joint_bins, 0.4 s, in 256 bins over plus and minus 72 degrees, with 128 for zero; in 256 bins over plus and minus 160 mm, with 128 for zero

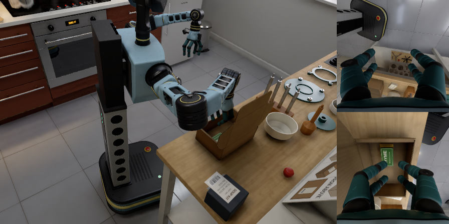R joints 31 112 -24 140 -72 81 113, 304 -331 148, 2 -2 -100, -27 96 -2, 22, tips 19 -19 131, 19 19 131, -19 19 131, -19 -19 131. L joints 69 56 -54 105 -82 105 69, 437 218 156, -12 -23 -97, 93 32 -19, 73, tips 19 45 131, 19 -45 131, -19 -45 131, -19 45 131. Torso joints 604. Base. Camera -265 -964 906, 33 66 -67, 92 -38 8

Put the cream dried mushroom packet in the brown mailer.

128 128 128 128 128 128 128 50 128 128 128 128 128 128 128 128 128 128 128 128 133 125 120 131 120 129 174 168 128 128 128 128 128 128 128 128 128 128 128 128 127 128 128 128
